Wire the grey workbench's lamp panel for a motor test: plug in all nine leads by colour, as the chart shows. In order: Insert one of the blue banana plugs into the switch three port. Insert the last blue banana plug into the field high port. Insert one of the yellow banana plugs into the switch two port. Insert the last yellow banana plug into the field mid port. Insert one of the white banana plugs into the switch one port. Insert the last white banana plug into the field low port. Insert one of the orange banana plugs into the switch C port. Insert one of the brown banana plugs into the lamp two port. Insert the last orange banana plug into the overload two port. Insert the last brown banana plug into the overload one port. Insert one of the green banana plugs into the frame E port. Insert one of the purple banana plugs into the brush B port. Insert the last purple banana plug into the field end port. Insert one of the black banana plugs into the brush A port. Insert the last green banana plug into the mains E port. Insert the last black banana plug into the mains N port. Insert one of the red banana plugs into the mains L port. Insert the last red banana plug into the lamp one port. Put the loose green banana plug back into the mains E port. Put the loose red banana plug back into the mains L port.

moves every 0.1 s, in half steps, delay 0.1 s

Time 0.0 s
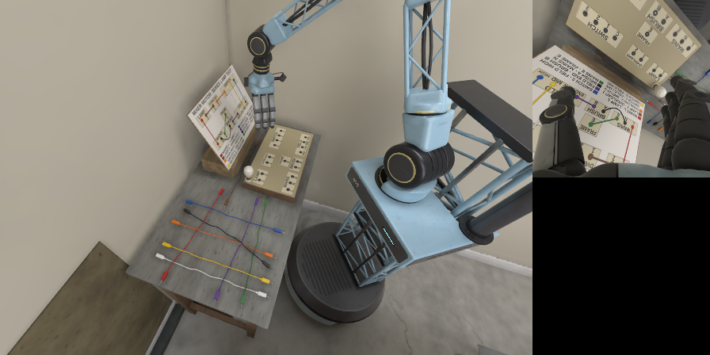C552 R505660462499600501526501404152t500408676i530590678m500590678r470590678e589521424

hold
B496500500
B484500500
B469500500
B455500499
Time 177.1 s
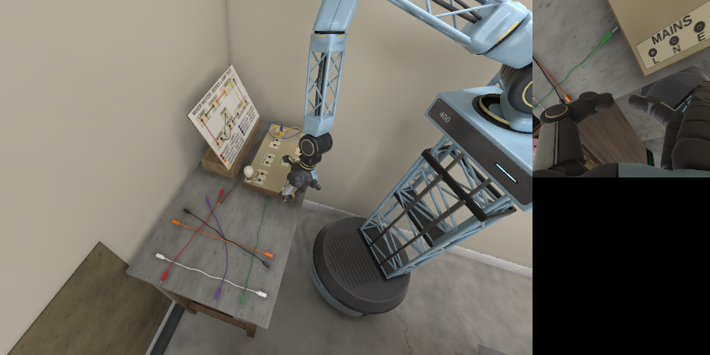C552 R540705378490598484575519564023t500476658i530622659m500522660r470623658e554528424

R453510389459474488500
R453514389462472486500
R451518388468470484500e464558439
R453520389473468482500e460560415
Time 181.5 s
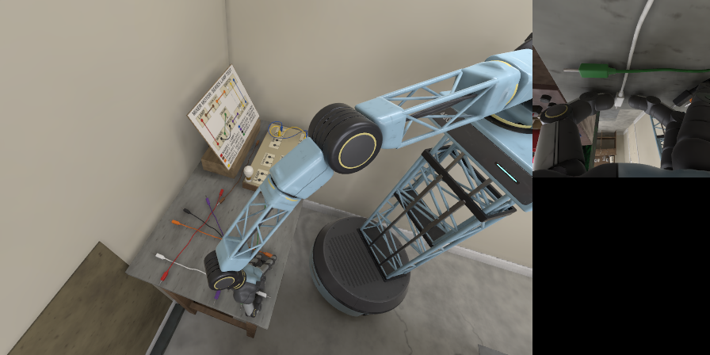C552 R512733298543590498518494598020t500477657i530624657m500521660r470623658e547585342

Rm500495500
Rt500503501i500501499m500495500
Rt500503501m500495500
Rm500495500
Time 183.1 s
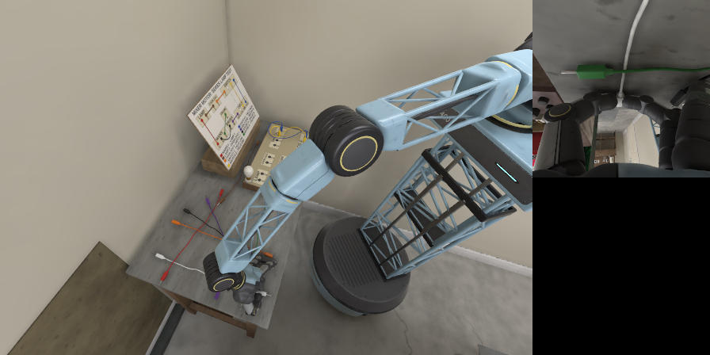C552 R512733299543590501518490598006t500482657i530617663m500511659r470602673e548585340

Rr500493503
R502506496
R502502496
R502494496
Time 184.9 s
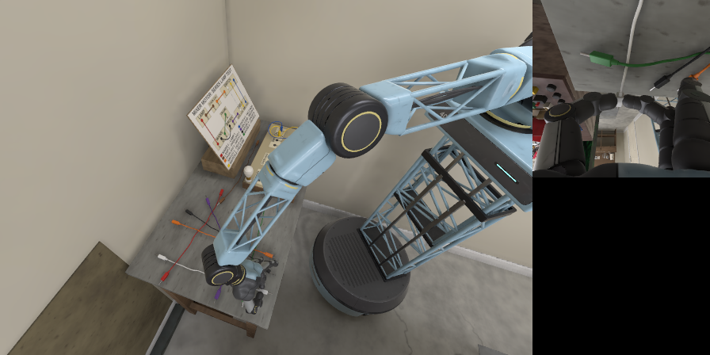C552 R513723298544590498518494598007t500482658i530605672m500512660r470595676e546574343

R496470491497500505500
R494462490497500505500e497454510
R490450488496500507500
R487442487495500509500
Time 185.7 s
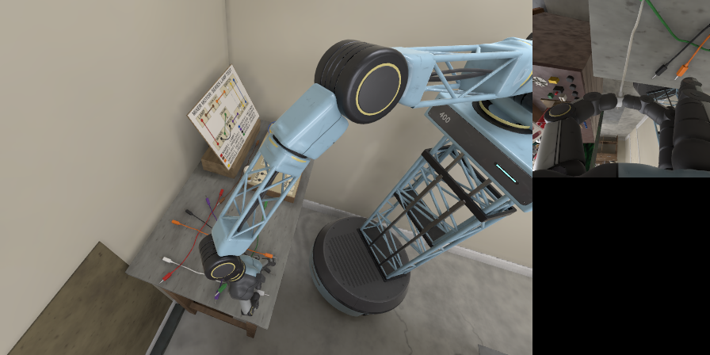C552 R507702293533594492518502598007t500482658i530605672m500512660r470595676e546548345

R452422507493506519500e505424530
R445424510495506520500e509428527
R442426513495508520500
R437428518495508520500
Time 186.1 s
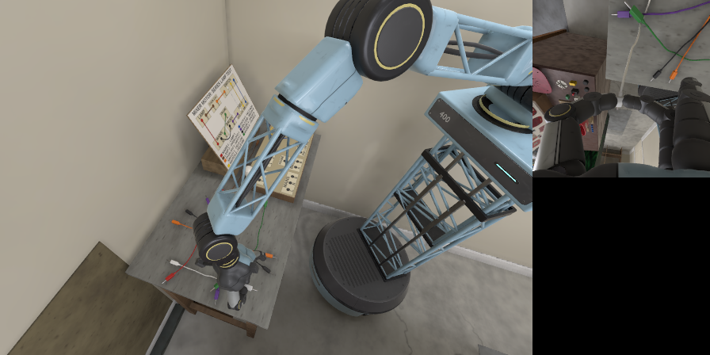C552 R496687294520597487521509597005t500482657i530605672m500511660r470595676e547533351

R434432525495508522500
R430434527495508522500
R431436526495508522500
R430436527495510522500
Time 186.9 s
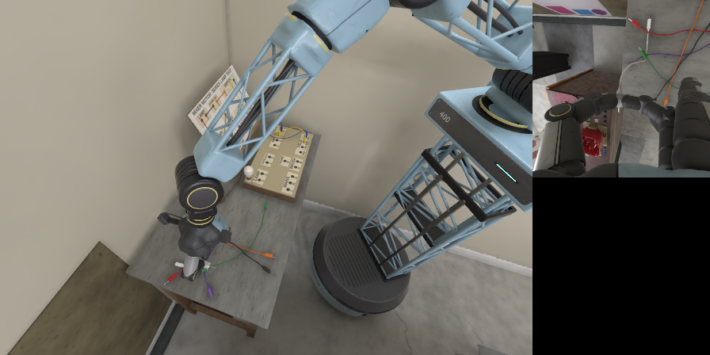C552 R467659303487597479528524593005t500482657i530605672m500511660r470595676e552514360

R434438529495508522500
R436438528495508524500
R441438528495508522500
R445440533495508522500
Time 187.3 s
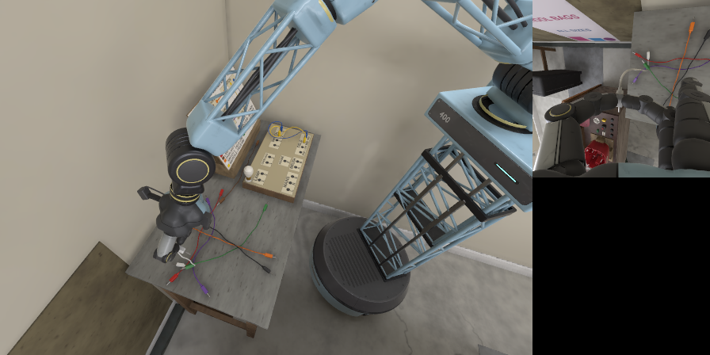C552 R453647308471593476529532590005t500483658i530606672m500511660r470594676e554508364

R455440536496508521500
R471446539497508519500
R488452541499508515500
R504464540500508513500
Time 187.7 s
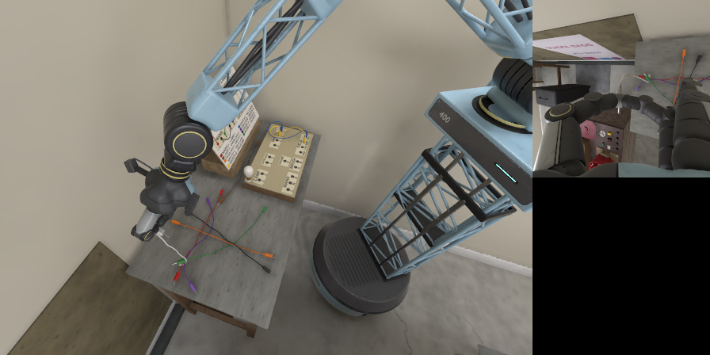C552 R445635316458587476529538588005t500483658i530606672m500511660r470594676e558501367

R511470535500506509500
R516476530499504506500
R514484525500502504500
R510490516501502503500
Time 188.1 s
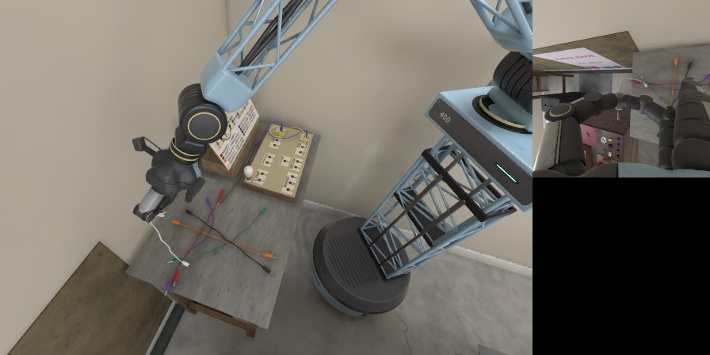C552 R447629323452584477530541586005t500483658i530606672m500511660r470594676e562494370

R506496505
R502498501
hold
hold
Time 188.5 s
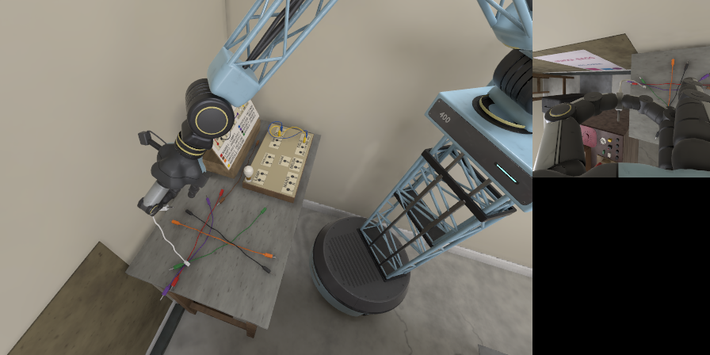C552 R448628324451584477530541586005t500483658i530606672m500511660r470594676e563493370

hold
hold
hold
R505508498
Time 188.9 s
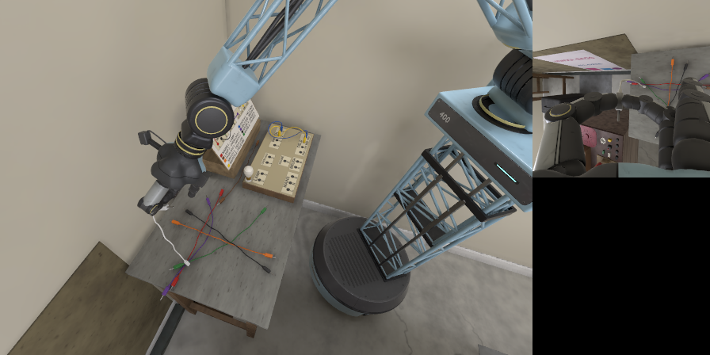C552 R448628324451584478530541586005t500483658i530606672m500511660r470594676e563493370

R513518493503500499500
R523536485504500496500
R533550479506500492500
R540566478509500491500
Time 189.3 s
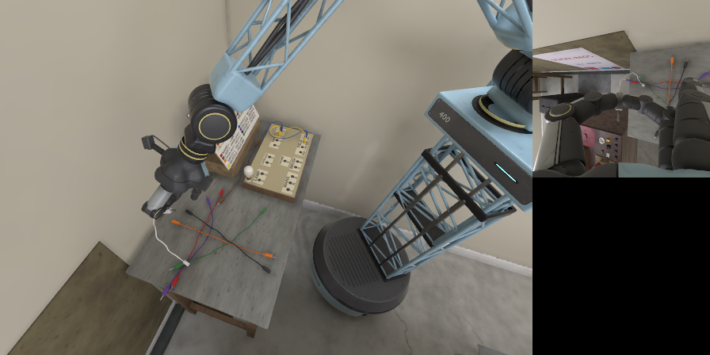C552 R451633322452585479531538587005t500483658i530606672m500511660r470594676e562494365

R547572474509500491500
R548576471512502490500
R548574471512502490500e495530430
R550576472510502489500e496534433
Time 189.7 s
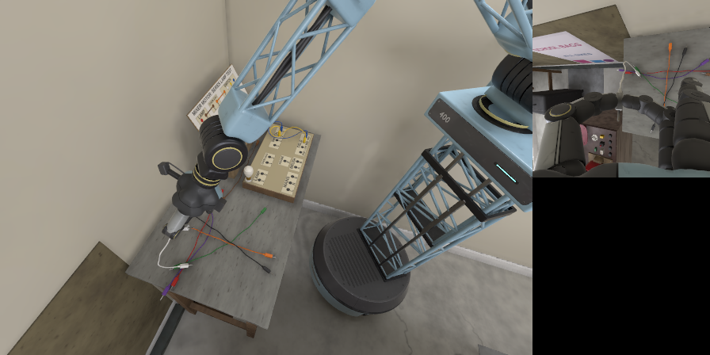C552 R460648318458590485533530589005t500483658i530606672m500511660r470594676e561500352

R548576475510502489500e496536433
R549576473510502489500
R548574471510502489500
R550576472510502489500
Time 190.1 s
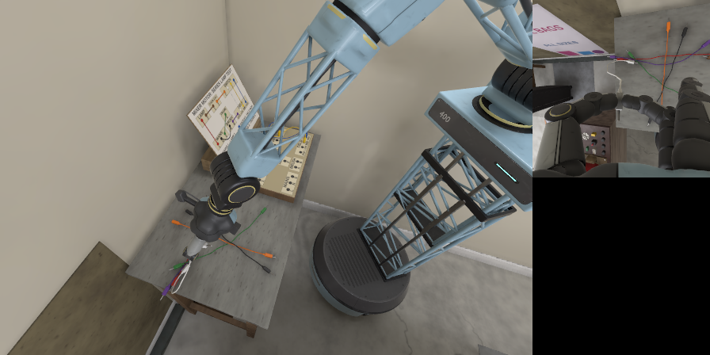C552 R471664312465593492536522591005t500483658i530606672m500511660r470594676e561508339

R548574472510502489500
R548576472510502489500
R548576472510502489500
R548576471510502489500
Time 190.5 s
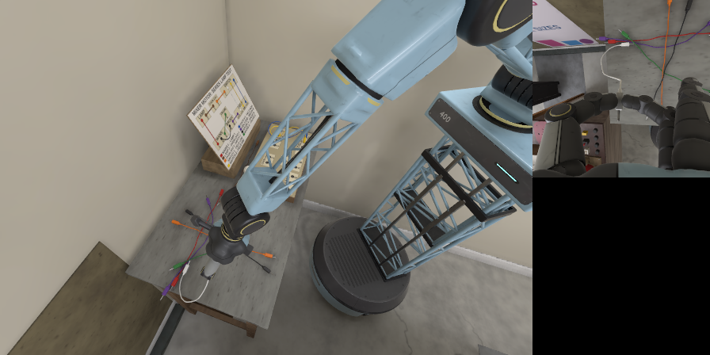C552 R481679307472596498538513591005t500483658i530606672m500511660r470594676e561518326

R548574471510502489500
R549576473510502489500
R549576473510502489500e507562450
R549576473510502489500
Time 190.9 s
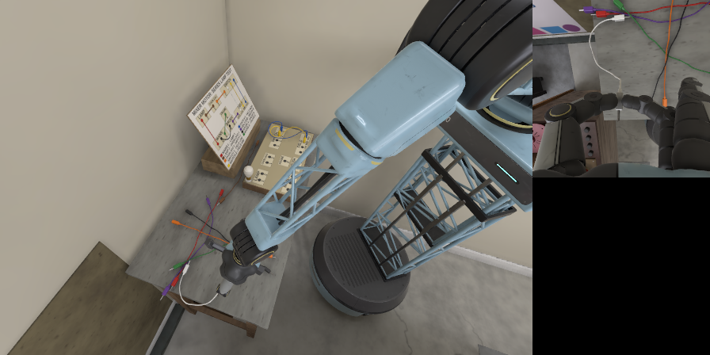C552 R491695302479598505540504591005t500483658i530606672m500511660r470594676e563530314

R548574472509502491500
R548574472509502491500
R548574472508504488500
R547572474507504490500
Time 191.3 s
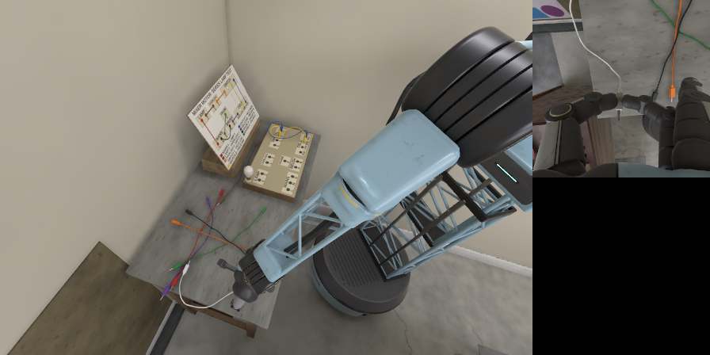C552 R501711297486598512542495591005t500483658i530606672m500511660r470594676e566544305

R539568480506502492500
R531562482505500494500
R519552489503500495500e499554493
R509542496e495542502
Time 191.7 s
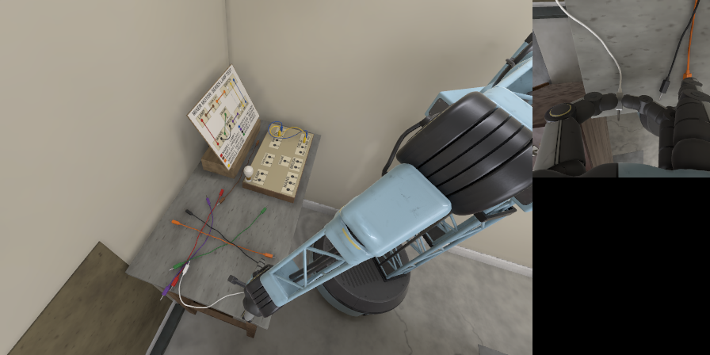C552 R509724293492598517543488590005t500483658i530606672m500511660r470594676e568557300

R502532501500502500500e495528506
R502522501e499518502
R501512498
hold
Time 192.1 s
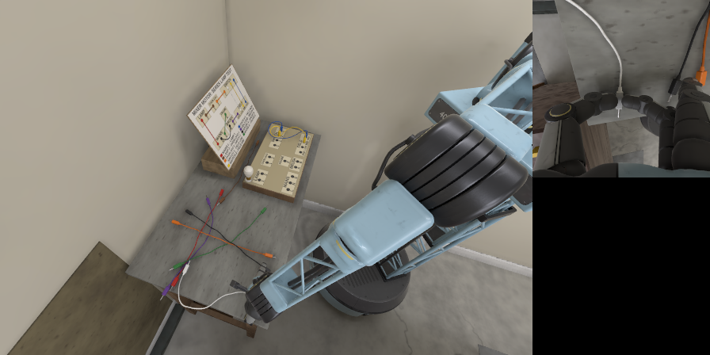C552 R509730293493598518544487589005t500483658i530606672m500511660r470594676e567562301

hold
hold
R500500500
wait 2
Rt500502499i500501499m500497498
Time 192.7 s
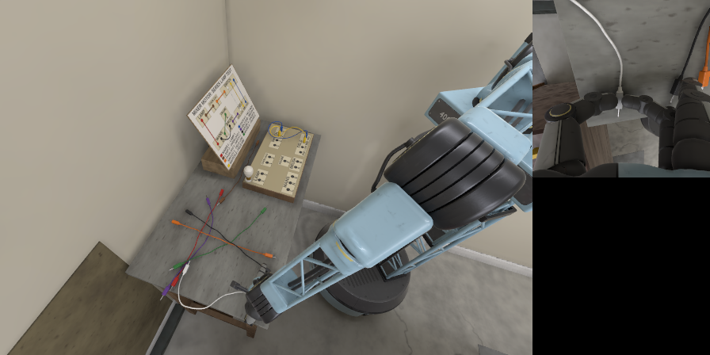C552 R510731293493598517544487589005t500483658i530606672m500511660r470594676e567562301

Rt500501500i500501500m500499500
Rt500499500m500501500
Ri500502499
Rt500498500m500502500
Rt500498500i500499501m500502500
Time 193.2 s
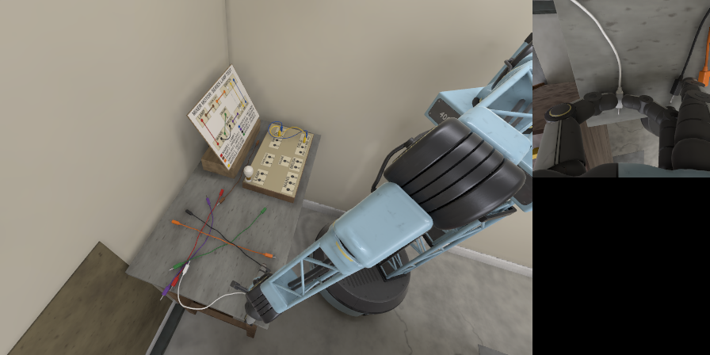C552 R510731293493598517544487589006t500482658i530606671m500511660r470594676e567562301

Rt500495500i500509494m500507500r500514493
Rt500493500m500510500r500517491
Rt500495500i500515489m500508500r500520488
Rt500498500r500517488
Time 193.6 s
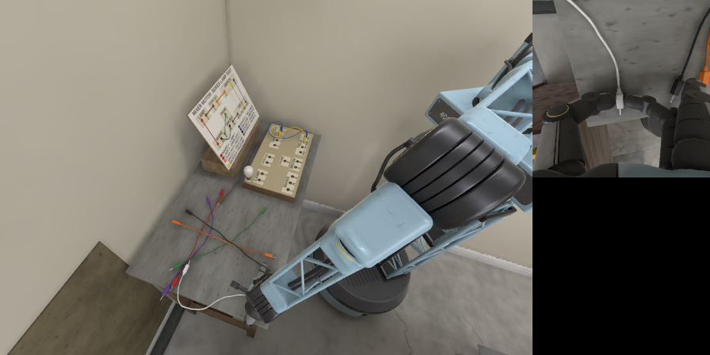C552 R509731293493598517544487589019t500477658i530612668m500519660r470608670e567562301

Ri500509493r500513490
Rr500509493
Ri500505496
hold
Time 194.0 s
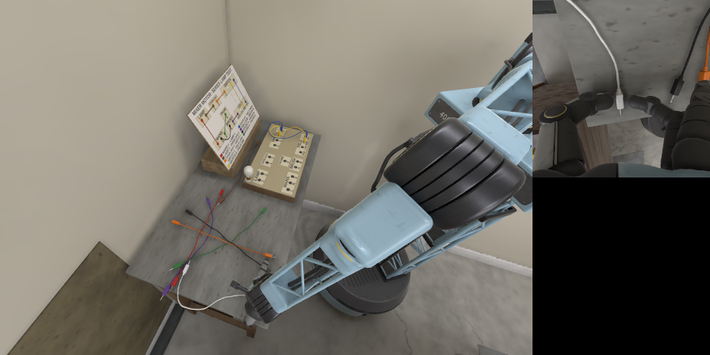C552 R509731293493598517544487589022t500476658i530622660m500521660r470623658e567562301

Ri500502498
R500498500i500502498
R500492500499500497500
R500482500497500496500
R499476502492502489500
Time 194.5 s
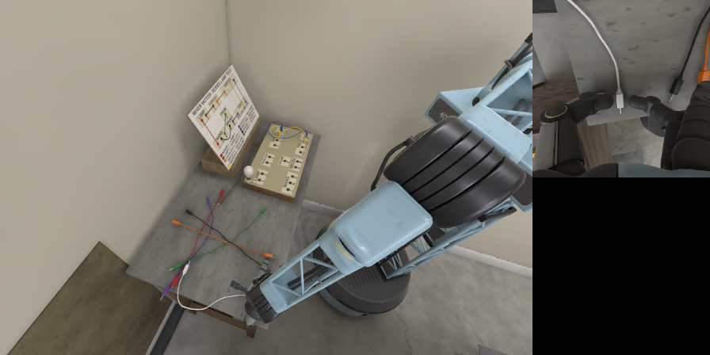C552 R509729292494598517543488589022t500476658i530622659m500521660r470624657e567560302

R498474504486504479500
R495474506479504467500
R493480505472504459500e431518624
R493484505469506455500
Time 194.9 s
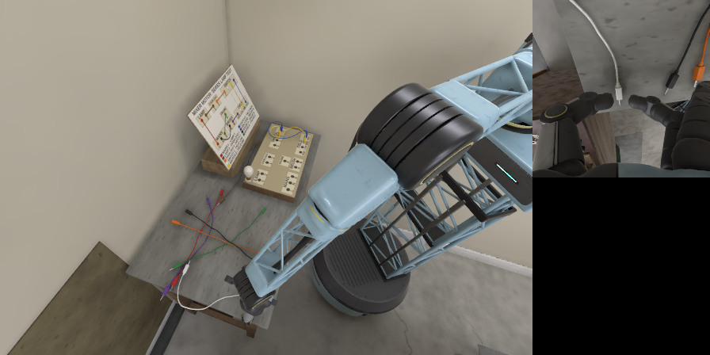C552 R509724293514599505544490589022t500476658i530622659m500521660r470624657e555559319

R496488503469506455500
R495486502472504463500
R498492504479502471500
R499496502487502482500
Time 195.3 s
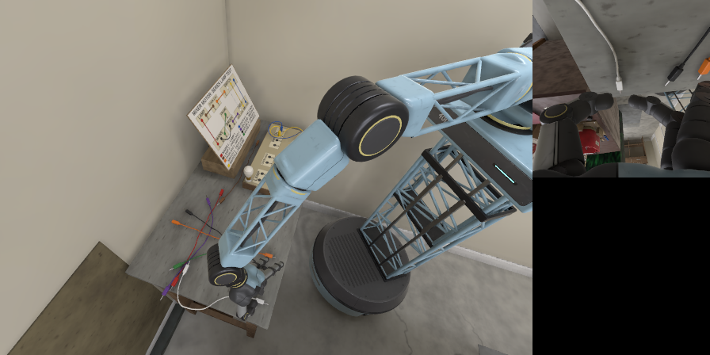C552 R509722293538592488544493590022t500476658i530622659m500521660r470624657e547569337

R500500500
hold
hold
hold
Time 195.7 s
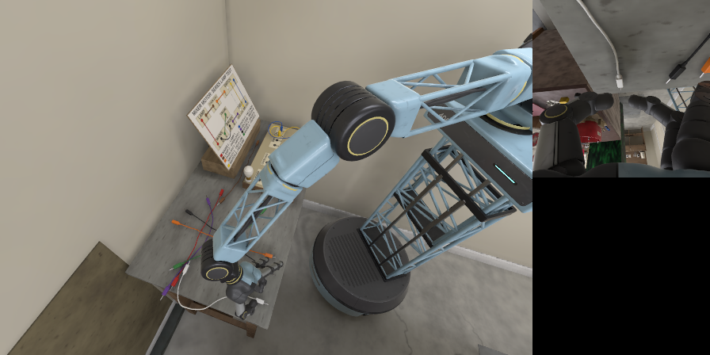C552 R509722293541590486544494590022t500476658i530622659m500521660r470624657e546572339

hold
R500510500500496500500
R502522501500492500500
R504538500500486500500
R504546500500484500500
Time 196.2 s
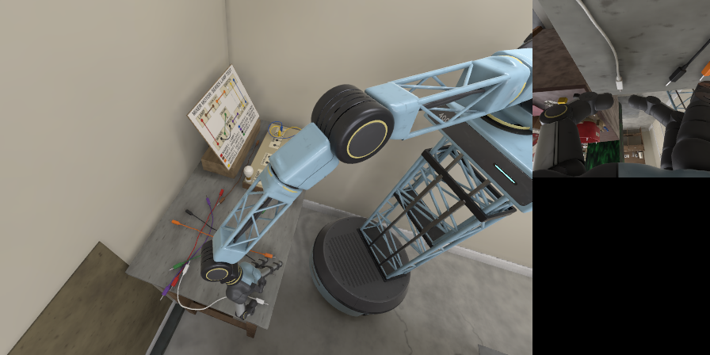C552 R509725293542590488541494591022t500476658i530622659m500521660r470624657e547577338

R504544500500488500500
R502534501
R500522500499498502500
R498512499i500502498
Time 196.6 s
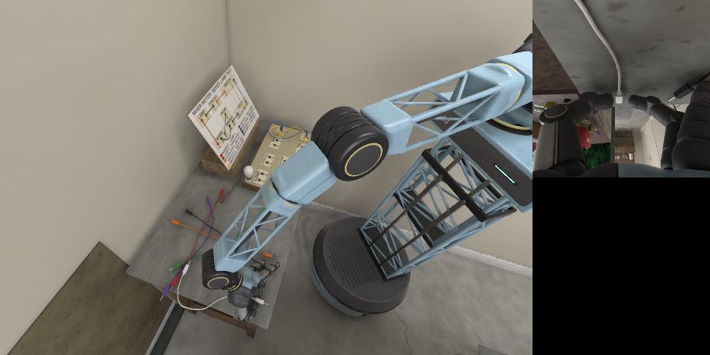C552 R510733293543590491534493594022t500476658i530623659m500521660r470624657e549585337

R501508498i500502498
R502506501i500502498
Ri500503498
Ri500505495
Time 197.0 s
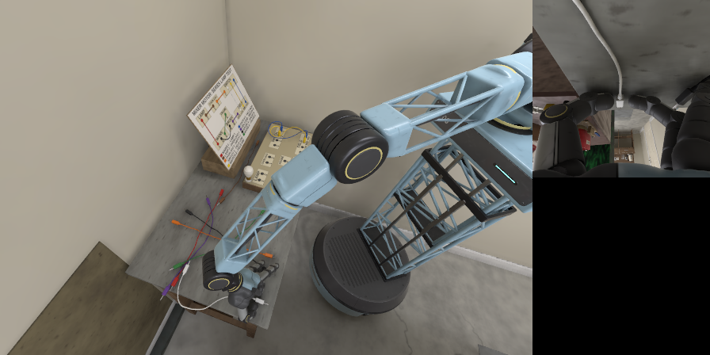C552 R510733293542590491534494594021t500477657i530624658m500521660r470624657e549586336

Rt500499502i500503497
Ri500500499
Ri500498502
Rt500498502i500498502
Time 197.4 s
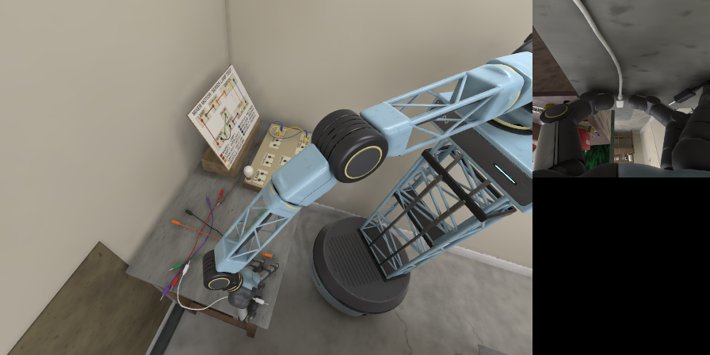C552 R510733293542590490534494594021t500477657i530626655m500521660r470624657e549585337

Rt500500502m500498500
Rt500504501m500495500
R502506501
Rt500504500m500495500
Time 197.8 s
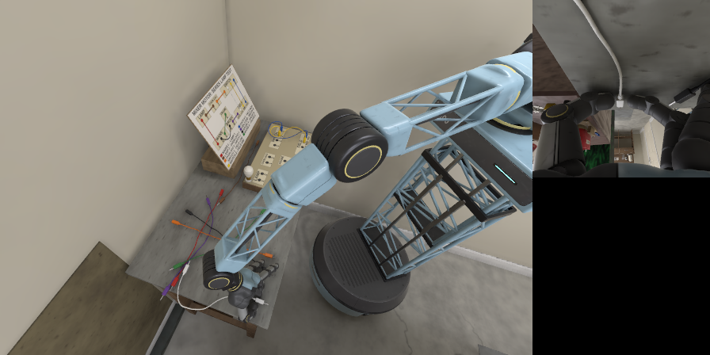C552 R510733293542590490534495594015t500479657i530626656m500518660r470624657e549585337

Rt500503501m500495500
Rt500503501m500495500
Rt500503501m500495500
Rt500500499i500498501m500497499
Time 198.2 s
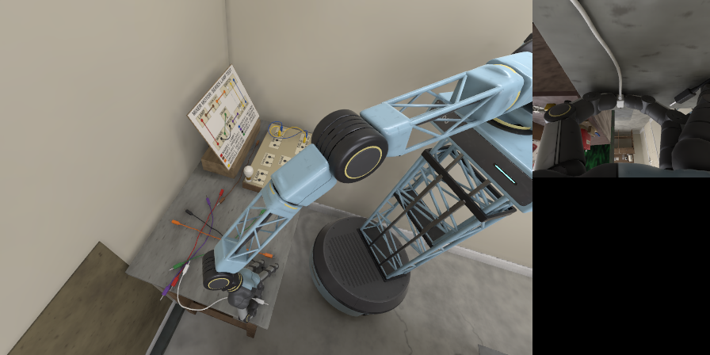C552 R509733293542590490534495594009t500481658i530626656m500514661r470624657e549586337

Rt500504498i500494506m500492495r500496504
Rt500507496i500493506m500487492r500493506
Rt500508496i500493506m500486492r500493506
Rt500508497i500493506r500492506
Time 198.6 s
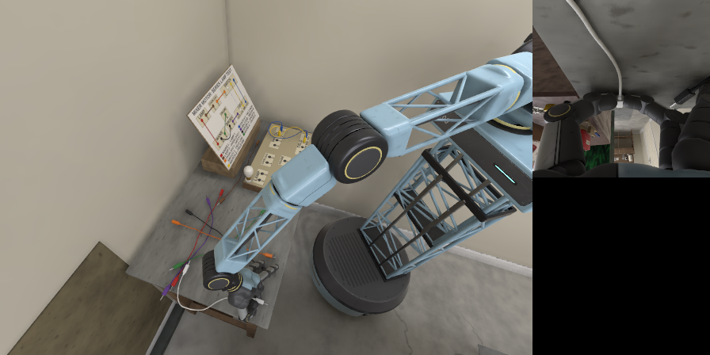C552 R510734293542590491534494594006t500482656i530624658m500512659r470619662e549586336

Ri500492506r500492506
Rr500492506
Rr500492505
Ri500492506r500492505
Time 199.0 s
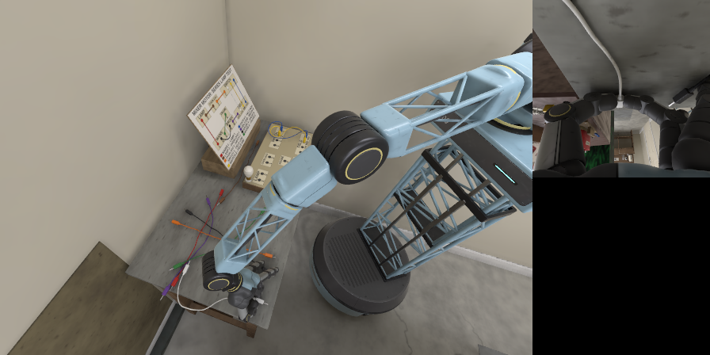C552 R510734293542590492534493594006t500482657i530622659m500512659r470610669e549586336

hold
Rr500494503
hold
Rr500495502
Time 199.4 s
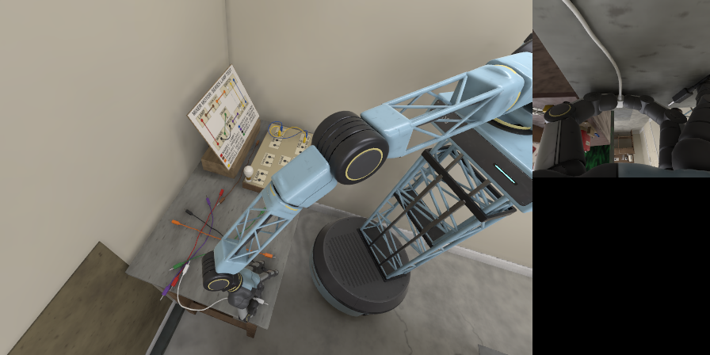C552 R510734293542590492534493594006t500482657i530621659m500512660r470601673e549586336

R503504499i500492506r500495502
R503500499
R503492499r500496502
R503476499
R503462499i500492506
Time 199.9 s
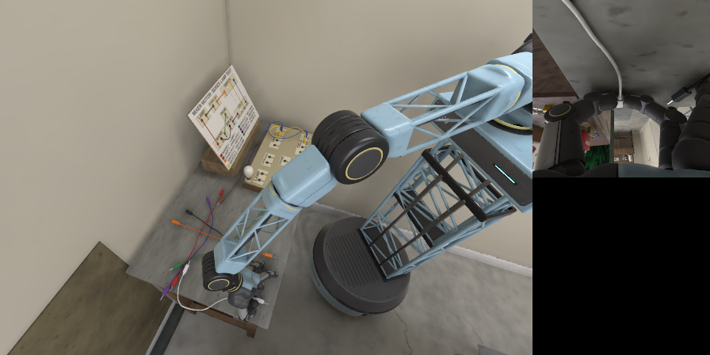C552 R510732293542590492534493594006t500483657i530617662m500512660r470596676e549583336

R500454500t500506497i500492505m500488494
R499456502t500504499i500492505m500492497r500499500
R497472501t500503499i500492505m500494497
R500488500i500492504
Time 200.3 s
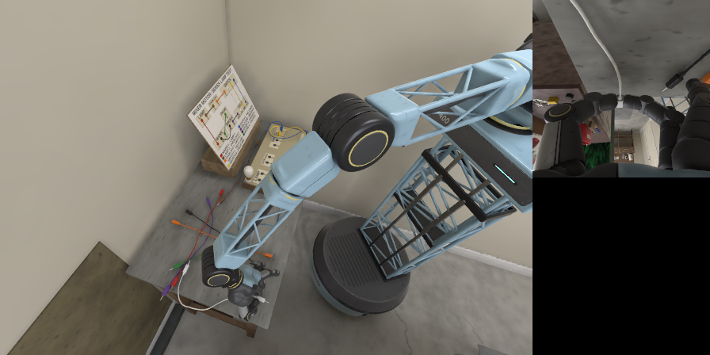C552 R510724293542590490534494594007t500482657i530608669m500512660r470594676e547574337

Ri500493504m500493496
Ri500493504
hold
Ri500495503
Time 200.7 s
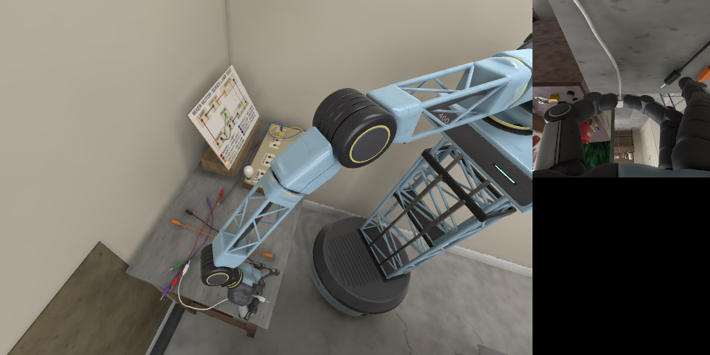C552 R510723293542590490534494594007t500482657i530599674m500512660r470594676e547574337

hold
hold
R495490502
R488476505501502503500
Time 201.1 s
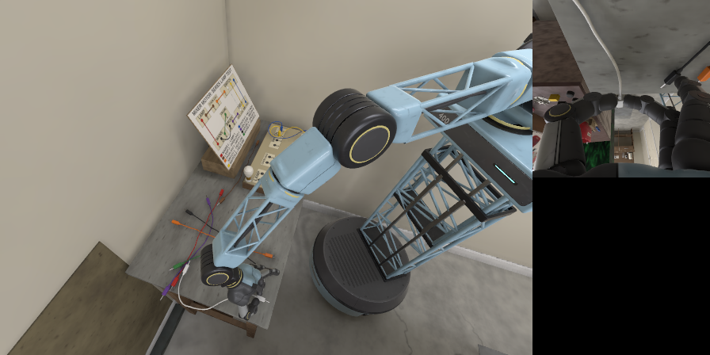C552 R510723293543590490534494594007t500482657i530596676m500512660r470594676e547574337

R478454512504502506500
R471434517504504509500
R461408520505504512500i500499500m500492496
R452392525506506514500m500493496e503392508
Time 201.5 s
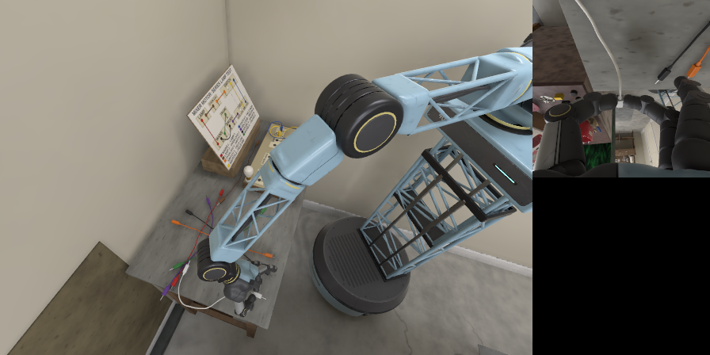C552 R505713295538592491536494593007t500482657i530595676m500512660r470594676e547560337

R447382525508506515500m500492496e507390508
R446380527508506515500m500493496
R448382528509504513500m500492496
R445380528509504513500t500505498m500491495r500501500
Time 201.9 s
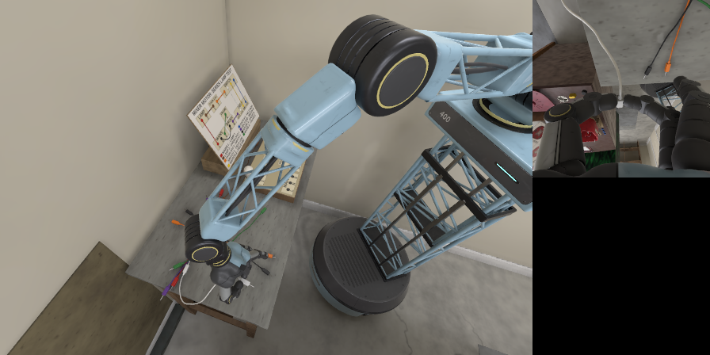C552 R494689300527596494541494591007t500482657i530594676m500512660r470594676e549538339

R446378527509506513500m500490494
R445378528510506516500t500506497m500488493
R448380528511506514500t500507497m500487493
R448380528511506514500t500508496m500486492e529430501
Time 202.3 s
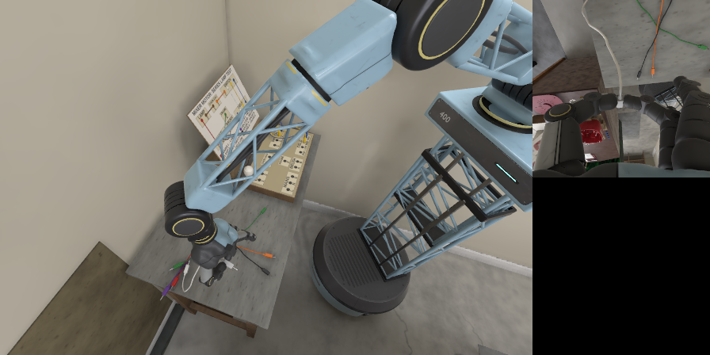C552 R482665306516599499545494589006t500482657i530594676m500512660r470595676e555520339

R452384529511506514500
R460388536511504514500
R481400546511504514500t500507497m500488493r500499500
R505414561511506514500t500506497m500489494
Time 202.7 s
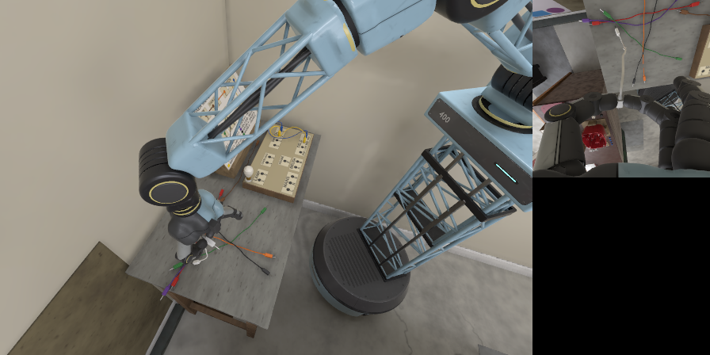C552 R473641312506600504549493587006t500482657i530594676m500512660r470595676e562506339

R535436576511506514500t500507497m500488493
R559452588511506514500t500506497m500489494
R576468594512506515500t500505498m500490495e567406514
R586478595512506515500t500506497m500489494e569414510
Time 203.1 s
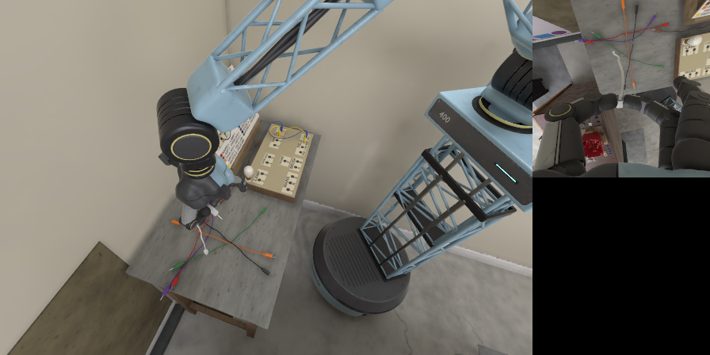C552 R480629329495599511554494584006t500482657i530594676m500512660r470594676e574486342

R593486596512506513500t500507497m500488493
R593488599512506513500t500508496m500486492
R594488597512506513500
R594488597514506512500
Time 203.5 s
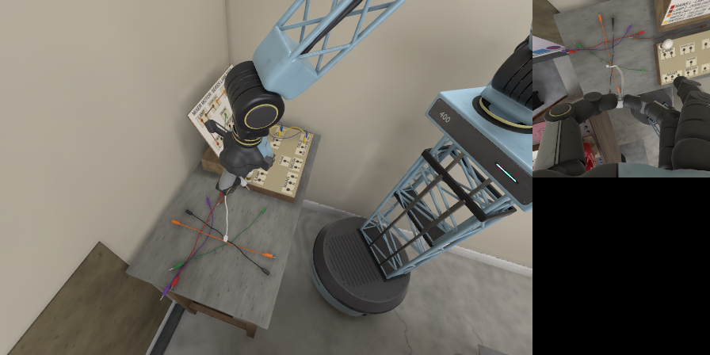C552 R498626349485597518558494582006t500483657i530594676m500512660r470594676e588472344

R594490597514506512500
R593490596514506512500
R592492598514508512500
R589492599514508512500
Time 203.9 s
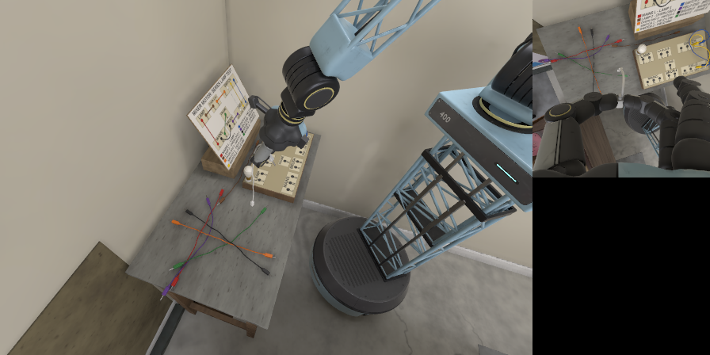C552 R516623370477594526561494579006t500483657i530594676m500512660r470594676e600464341

R585498601514506512500
R579502605514506512500
R571510612514506512500
R563516615514508512500
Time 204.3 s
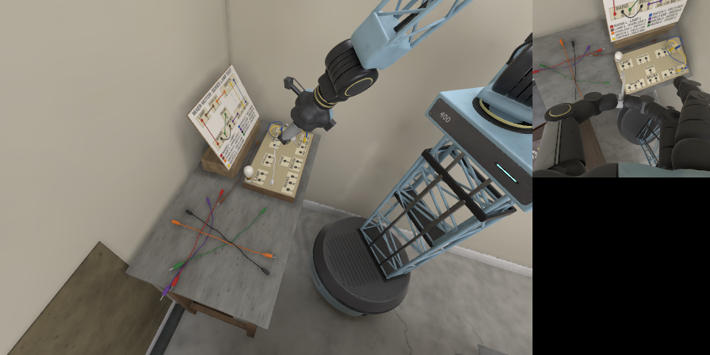C552 R532623391470589534565493576006t500483657i530594676m500512660r470594676e604464335

R556526616516508513500e451552460
R547538611516506513500e428568470
R533552604514506512500e406580491
R518562597515506510500e393586513
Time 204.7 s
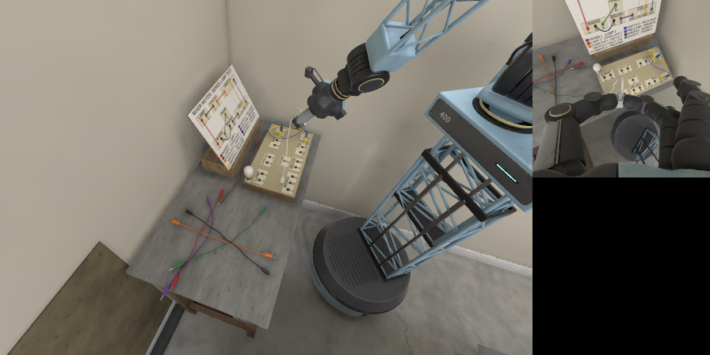C552 R543629414464583542569493572006t500483657i530594676m500512660r470594676e591475331

R508570587513506509500e392590533
R501574579513504509500e394594541
R495578572511504510500e401602542
R489582571511504510500e405600560
